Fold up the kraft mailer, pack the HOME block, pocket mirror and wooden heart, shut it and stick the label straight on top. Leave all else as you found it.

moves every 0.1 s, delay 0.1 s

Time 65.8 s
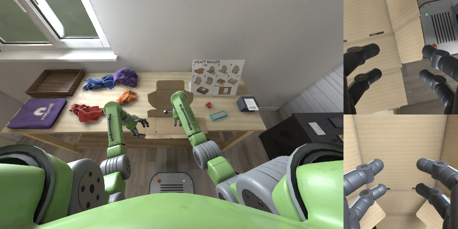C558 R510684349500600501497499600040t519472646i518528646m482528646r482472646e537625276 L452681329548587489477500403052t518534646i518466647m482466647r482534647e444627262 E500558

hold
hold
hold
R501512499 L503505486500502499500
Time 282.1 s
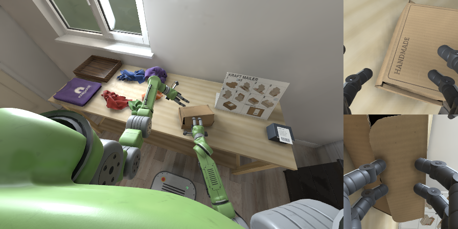C557 R540674342504549587503413549035t518475647i518525647m482525647r482475646e553639212 L522664385573568503539461417113t519552647i518424646m482453647r482546647e463618307 E517557

L532499508488473509500t500494500r500497500
L531505507490473510500t500494500
L529512505492473510500t500501500i500503501m500501500
L528519503494472511500t500498500i500518505m500514498r500486498
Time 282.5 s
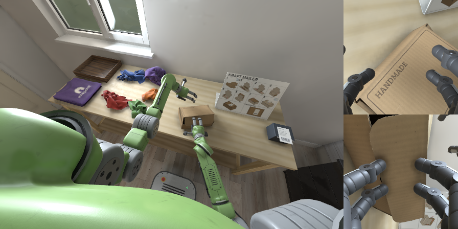C557 R540674342504549587503413549035t518475647i518525647m482525647r482475646e553639212 L535665390560579516572457446105t519545647i518424646m482457647r482543647e471615306 E517557

L526527500495471512500t500505500i500503501m500500499r500499500
L523532499497473511500t500501500i500505499m500498500r500502500
L514531502499483507500t500501500i500505498m500493501
L504528504t500498500i500509499
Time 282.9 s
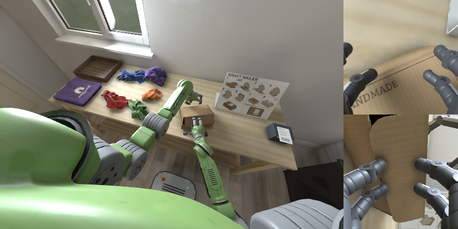C557 R540674342504549587503413549035t518475647i518525647m482525647r482475646e553639212 L545677391538588529592466481099t519548647i518433648m482459646r482541647e482613306 E517557

L499525506t500497500i500510499
L498523506t500496500i500511500r500501500
Rt501499500 L498518501i500511500
L497516495i500512500
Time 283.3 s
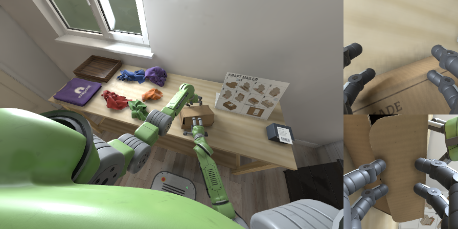C557 R540674342504549587503413549035t518474647i518525647m482525647r482475646e553639212 L546685394537587531593466484082t519545647i518446647m482457647r482546646e485613309 E517557

L498515492t500499500i500505500m500506500r500492501
L498516492t500484498i500523498m500525496r500471497e501508495
Lt500472494i500537493m500539489r500456491e501507496
Rt499500500 Lt500503500i500499500m500492500r500496502
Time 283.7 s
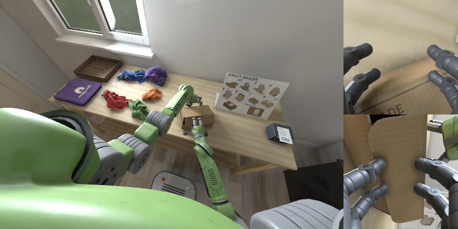C557 R540673342504549587503413549035t519474647i518525647m482525647r482475646e553639212 L547684394539586531592464484055t519535646i518463646m482471645r482545645e485613310 E517557

Li500486501
Lr500516504
L499500497r500512501
Lr500508500
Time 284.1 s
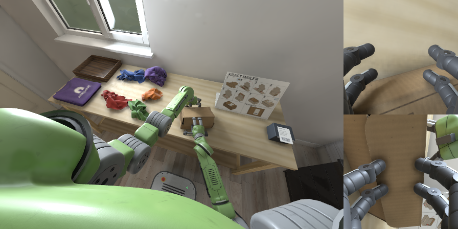C557 R540673342504549587503413549035t518474647i518525647m482525647r482475646e553639211 L545688392537588530593467484067t519542647i518459646m482459646r482541647e485614308 E517557

Lm500499500r500506499
Rt500501500
hold
Lr500501500
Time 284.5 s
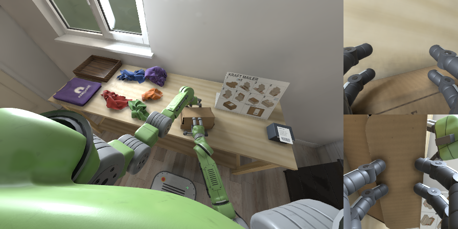C557 R540673342504549587503413549035t518474647i518525647m482525647r482475646e553639211 L545688392536588530593468483069t519543647i518457646m482457646r482547647e485615308 E517557

Lr500499500
R500498501t500495500i500505500m500505500r500495500
R500493503499497500500t500491500i500508500m500508500r500492500 Lr500498500
R501489507498495500500t500490500r500493500 Lr500497500
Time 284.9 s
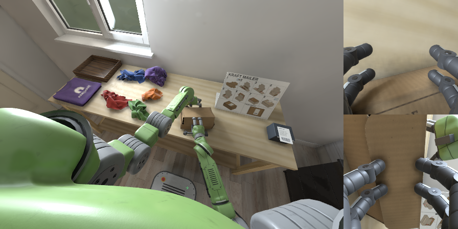C557 R540673342503549587503413549039t518472646i518527647m482527647r482472646e553639211 L545688392536588530593468483069t519543647i518457646m482457646r482546647e485615308 E517557

R503489509495497500500t500493500
R503490511493499500500t500498500 Lr500497500
R503491512491499500500t500502500
R504492512489500500500 Lr500497499
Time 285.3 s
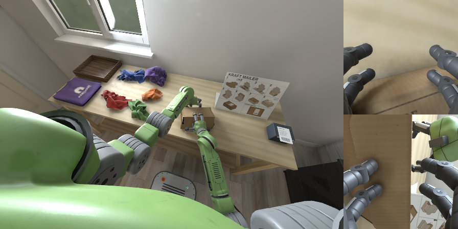C557 R541669346500556583501417556053t518464646i518533647m482533647r482466646e551639217 L545688392536588530593468484069t519543647i518457646m482457646r482545647e485615308 E517557

R505492512488500500500
R505493513488500500500t500501500 Lr500497500
R505494513487500500500r500503501
R505495511488500499500
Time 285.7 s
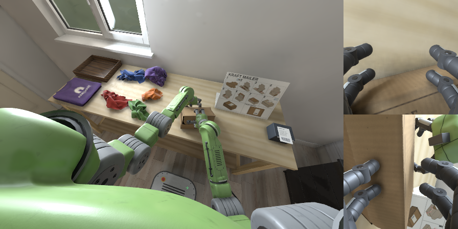C557 R543666351499570572501428570051t518466647i518533647m482533647r482464646e550637228 L545688392536588530593468484069t519543647i518457646m482457646r482543646e485615308 E517557

R503497506r500505500
hold
R500500500500500500500r500506499
hold
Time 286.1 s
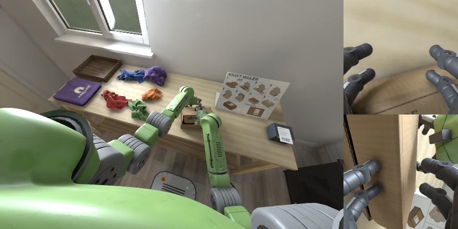C557 R544665353500575566501434575051t518467647i518533647m482533647r482465647e549635236 L545688392536588530593467484069t519543647i518457646m482457646r482543647e485615308 E517557

Rt500501500r500506500 Lr500498500
hold
R500501500t500504500i500495500m500495500r500506500 Lr500498500
R500504498501499500500t500505500
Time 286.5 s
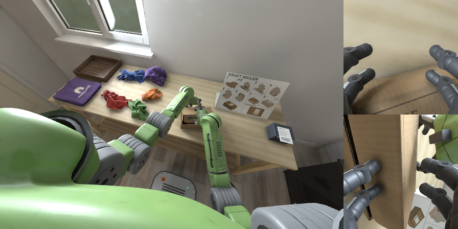C557 R544665353500576565501435576050t518467647i518533647m482533647r482466647e549635237 L545688392536588530593467484069t519543647i518457646m482457646r482543647e485614308 E517557

R501507497503499500500t500505500i500495500m500495500
R502509499505499500500t500505500i500495500m500496500r500505500
R502511500506500500500i500495499m500495499r500504499
R501510499507500500500t500508498i500487497m500487497r500512498
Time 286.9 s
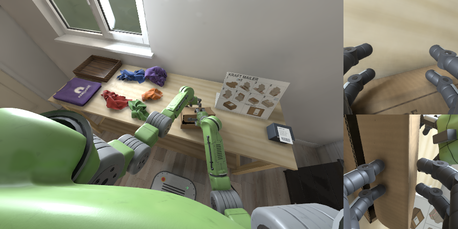C557 R545668352499573569500431573037t518474646i518527647m482527647r482472646e549636234 L545688392536588530593467484069t519543647i518457646m482457646r482543647e485614308 E517557

R500509497506500500500t500504499i500492498m500492498r500508499
R500505498t500505499i500493498m500493498r500508499
R500502499
Rt500503499i500495499m500495499
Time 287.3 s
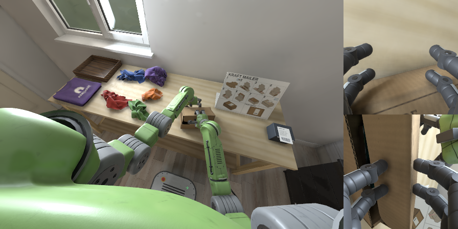C557 R545670352499569573500427569029t518477646i518522646m482522645r482475646e550638230 L545688392536588530593467484069t519543647i518457646m482457646r482543647e485614308 E517557

hold
hold
R500506497504500500500t500501500i500497500m500497500r500504499
R500512494507501500500t500499501i500499500m500499500r500502500
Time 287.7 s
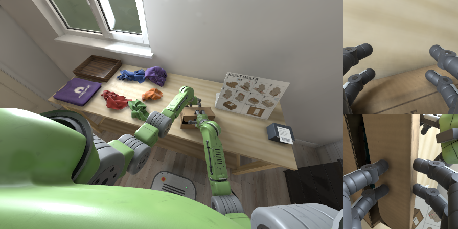C557 R545670352499568573500427568028t518478645i518522646m482522646r482476646e550638230 L545688392536588530593467484069t519543647i518457646m482457646r482543647e485615308 E517557

R501515493508501500500i500500501r500501500
R501513494507500500500t500499500i500501500m500500501
R501509494498500500500t500501500i500499500m500499500r500501500
R501505494488500499500i500499500m500499500r500499500
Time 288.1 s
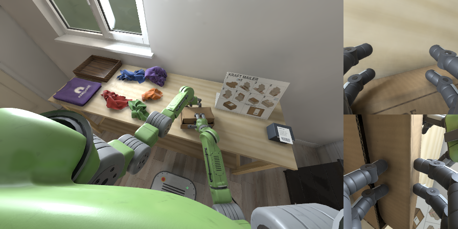C557 R545675349499561579501421561031t518477646i518524646m482524647r482475646e550639223 L545688392536588531593467484069t519543647i518457646m482457646r482543647e485614308 E517557

R501502495483500499500t500499499i500500499m500500499 Lr500499500
R501503494482500500500t500501499i500498499m500498499
R501506493482500500500t500499500i500499499m500499499
R502508493483500500500t500496501i500502500m500502500r500496500
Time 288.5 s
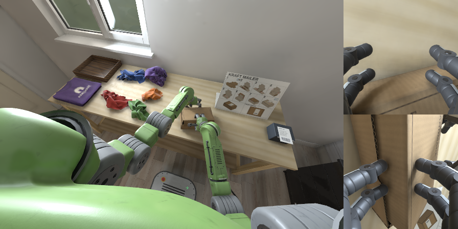C557 R546677347499578563500437578033t518477645i518525646m482526646r482474646e550637229 L545689392536588530593468484069t519543647i518457646m482457646r482543647e485615308 E517557

R502509493484500500500i500503500r500497500
R501511494485500500500t500497500m500502500 Lr500501500
R500512496486500500500m500500499
R500513497488500500500
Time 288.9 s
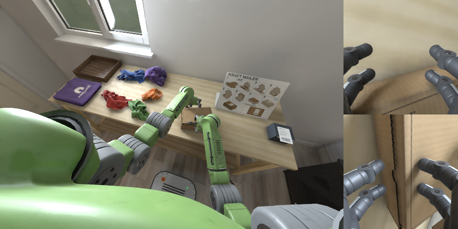C557 R546682344499590544500456590041t518473646i518529646m482530647r482471646e549635239 L545689392536588530593468483069t519543647i518457646m482457646r482542647e485615308 E517557

R500510498493500500500i500499499m500498499
R499508498i500498499
Ri500497499m500498500
Rm500497500
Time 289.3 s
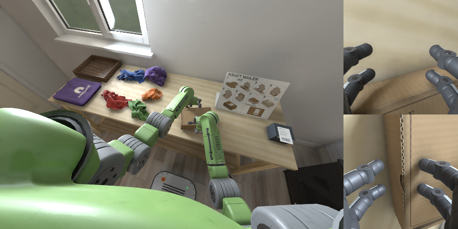C557 R546686343499593536500464593041t518472646i518529646m482530646r482471646e549634243 L545689392536588530593468483069t519543647i518457646m482457646r482543647e485615307 E517557

Ri500497500
hold
Ri500497500m500496500
Ri500497500m500496500
R500500498m500495500 L499497499500499500500
R501489497499499500500i500497500m500495499 L494484498500496500500
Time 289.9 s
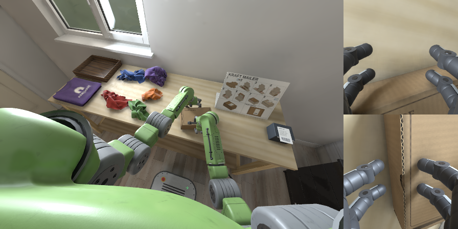C557 R546685343499593537500463593040t518472646i518528646m482529646r482471646e549634243 L545689392536588530593468483069t519543647i518457646m482457646r482543647e485615308 E517557

R502476497499498500500 L491470497500493500500
R501462498500498500500t500499500i500501500m500501500 L493463493500494500500
R504460497t500501501i500499501m500499502r500502501 L494464489500500501500t500497500i500503500m500503500r500497500
R525477494500497504500t500504501i500497501m500498502r500504501 L483472489497512504500t500492500i500509500m500509500r500492500
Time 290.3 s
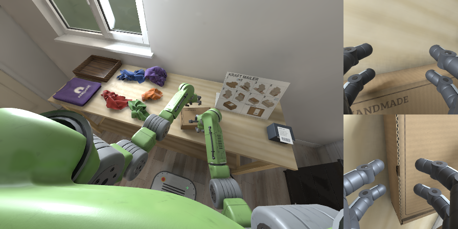C557 R547677342499593536498464593038t518472646i518526646m482525645r482471646e549632243 L543679391534588533594467490069t519543647i518457646m482457646r482543647e482614303 E517557

R548497491501496508500r500505500 L470480490494523507500t500488500i500512500m500512500r500488500
R560506490503496509500t500505500i500496500m500496500r500506500 L464484491494529509500t500488500i500512500m500512500r500488500
R561505491505497508500t500504499i500495499m500494498r500506498e508501498 L463485491494531510500t500488500i500512500m500512500r500488500e490489514
R561502492509498507500t500510497i500486496m500485495r500514496e514502498 L461485490495531511500t500488500i500512500m500512500r500488500
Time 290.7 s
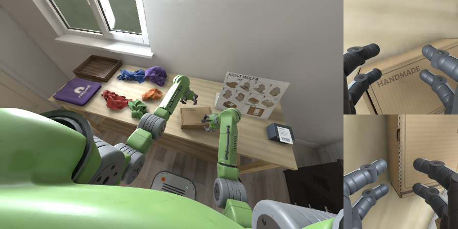C557 R564672339488592537497462592031t518476647i518523647m482523647r482476647e553631243 L532669386533592519591474466048t519531647i518468646m482468647r482533647e478611304 E517557

R560500491512501506500t500502499i500497499m500496499r500503499e513505496 L461484489496530511500t500490500i500511500m500511500r500488500
R560500488516504504500t500499501i500503501m500503501r500498501 L461484488498531512500t500491498i500511497m500512497r500488497
R558502485520506502500 L462484488499531512500t500498500i500501500m500501500r500498500
R557505481524508500500t500498501 L462485488500531512500t500498500i500502500m500502500r500497500
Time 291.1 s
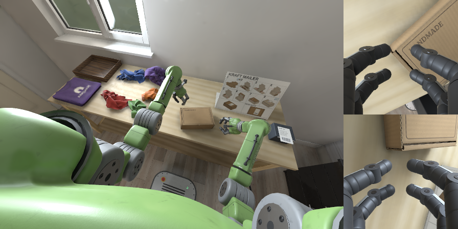C557 R589672336480583552502447585020t518481646i518517645m482516645r482483645e558632240 L516663381523597503571485431021t519518646i518481646m482481646r482519646e474607307 E517557

R554508477527510498500 L462485488501530512500t500489496i500516495m500516494r500484494
R550512473527511496500 L462485488502530512500t500500501i500500501m500500501r500499501
R546516470527511494500 L464486488503528511500t500503501i500498501m500497501
R542519468526511493500 L477491492502518507500i500492503m500492503
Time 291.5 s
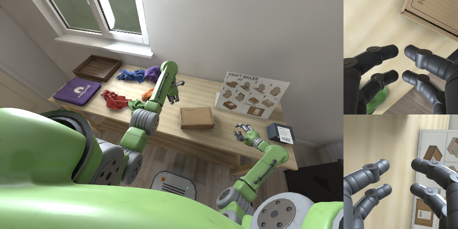C557 R613675328489558581510420559026t518479647i518521646m482520646r482479646e556638232 L500656377506600499536497407005t519511644i518490643m482491643r482509643e471605305 E517557

R539521466525510492500 L491497497500508503500r500504501
R537524465525510492500 L498500500
R535524466523509492500
R522515477515506494500
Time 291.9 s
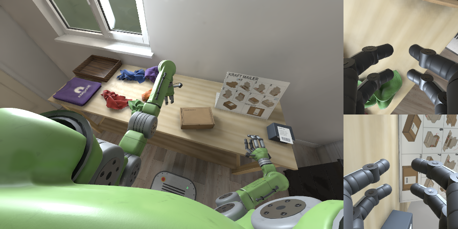C557 R631682314506524597506403524026t518479647i518521646m482520646r482479646e558643231 L494654376501600500520500402018t519517647i518483646m482483646r482517647e470606303 E517557

R507505491
hold
hold
hold
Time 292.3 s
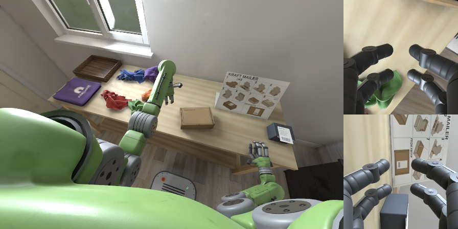C557 R637686308512511599502401510026t518479647i518521646m482520646r482479646e562643231 L494654375500600500520500402019t519517647i518483646m482483646r482517647e470606303 E517557

hold
L499499499
R498499500
R498499500
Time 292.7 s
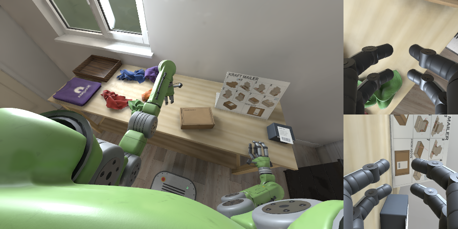C557 R637686308512511599502401511026t518479647i518521646m482520646r482479646e563643231 L494654375500600500520500402019t519517647i518483646m482483646r482517647e470606303 E517557

L498499499
hold
hold
B502497497
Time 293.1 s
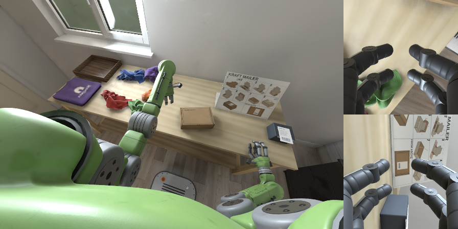C557 R636686308512511599502401511026t518479647i518521646m482520646r482479646e562644231 L493654375500600500520500402019t519517647i518483646m482483646r482517647e470606303 E517557

B508486487
B515472473
B521460462
B524454457
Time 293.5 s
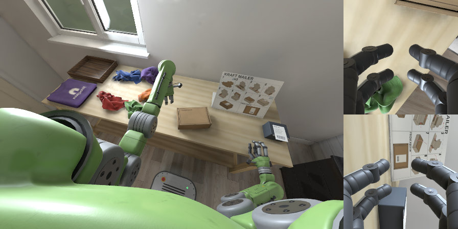C557 R638685309512511599501401511026t518479647i518521646m482520646r482479646e567644231 L495654376501600500520500402019t519517647i518483646m482483646r482517647e474606304 E517557

L507500500 B524454457
B520461464
B513473475
B505489489
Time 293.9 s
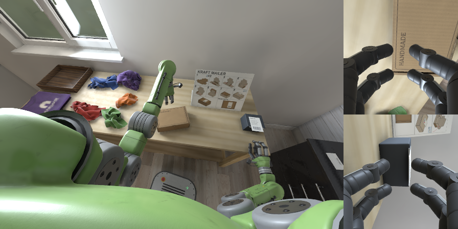C557 R635687308511511599503401511026t518479647i518521646m482520646r482479646e559643229 L492655375499600500520500402019t519517647i518483646m482483646r482517647e466606302 E517557

hold
hold
R498499501500501500500
hold
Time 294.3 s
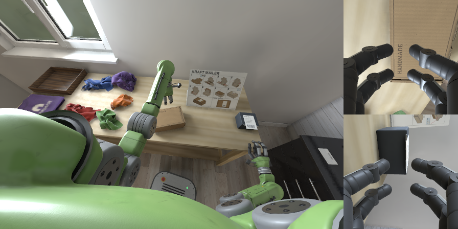C557 R636685309512511599501401511026t518479647i518521646m482520646r482479646e562644231 L493654376501600500520500402019t519517647i518483646m482483646r482517647e470606303 E517557

hold
hold
hold
hold
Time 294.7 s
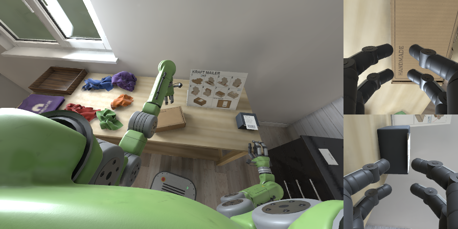C557 R636687308512511599502401511026t518479647i518521646m482520646r482479646e561644230 L493654375500600500520500402019t519517647i518483646m482483646r482517647e469606303 E517557

hold
hold
R502498513
R504497526
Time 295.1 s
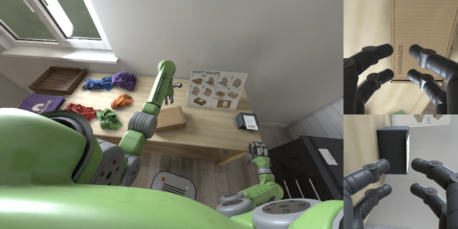C557 R637686308512511599502401511026t518479647i518521646m482520646r482479646e563644231 L494654376500600500520500402019t519517647i518483646m482483646r482517647e471606303 E517557

R504496531
R502496528500500499500
R500496518
hold
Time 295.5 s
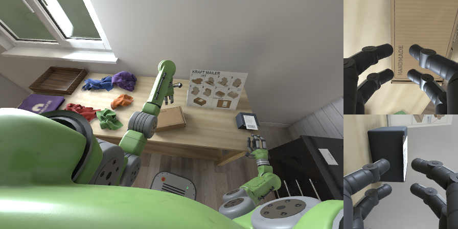C557 R638685320512511599502401511026t518479647i518521646m482520646r482479646e565643234 L493654375500600500520500402019t519517647i518483646m482483646r482517647e470606303 E517557

hold
hold
hold
hold
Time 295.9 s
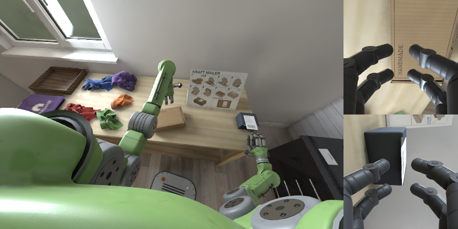C557 R638684322512511599501401511026t518479647i518521646m482520646r482479646e566643234 L494654375500600500520500402019t519517647i518483646m482483646r482517647e470606303 E517557

R500499499
R501499499
hold
hold
hold
